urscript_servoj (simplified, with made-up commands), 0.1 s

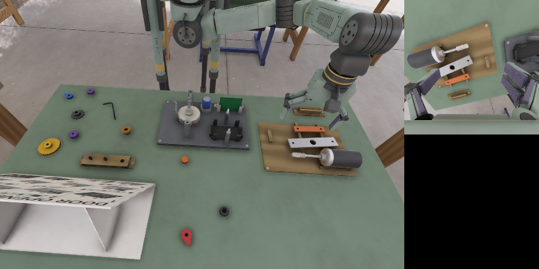R joints -74 107 78 81 74 104 17, 700 279 989, -1 -1 -100, -48 -88 1, 120. Torso joints 607. Base. Camera 1026 -79 1411, -59 12 -80, 14 99 4
servoj([-1.2855, 1.8718, 1.3605, 1.4215, 1.2841, 1.8207, 0.2921])
rq_move(0)
set_torso([0.607])
set_base([0.000, 0.000, 0.0000])

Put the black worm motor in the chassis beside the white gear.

servoj([-1.2046, 1.8626, 1.4276, 1.1637, 1.3529, 1.8142, 0.3768])
